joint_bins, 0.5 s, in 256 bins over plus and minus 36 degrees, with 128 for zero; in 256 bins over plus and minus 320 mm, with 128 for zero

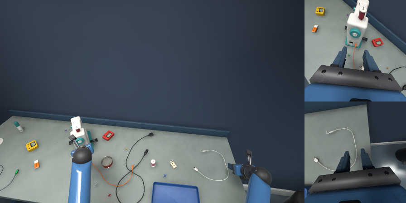R joints 33 13 80 24 -61 141, 592 -454 87, 64 0 -77, 0 -100 0, 34. L joints 13 8 101 -18 -62 -158, 611 403 190, 63 43 -64, 56 -83 0, 50. Torso joints 776. Base. Camera 118 2 896, 80 2 -60, 3 -100 0

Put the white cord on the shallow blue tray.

128 128 128 128 128 128 92 128 129 128 128 127 127 136 128 128 128 128
